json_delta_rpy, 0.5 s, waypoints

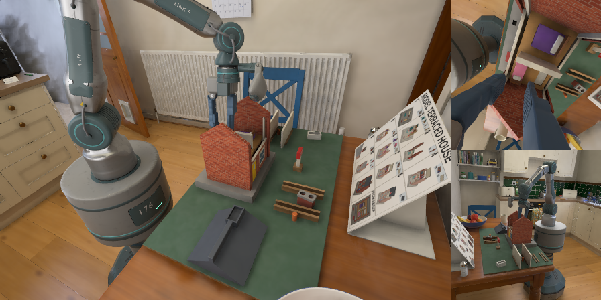R 379 233 978, 6 -23 -97, 97 25 0, 38. Base. Camera 774 -278 1341, -52 63 -57, 81 58 -9

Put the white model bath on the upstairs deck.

{"arm": {"position": {"x": 38.0, "y": 93.7, "z": 64.3}, "rotation": {"roll": 0.0, "pitch": 0.1, "yaw": 21.1}, "grip": 0.45}}
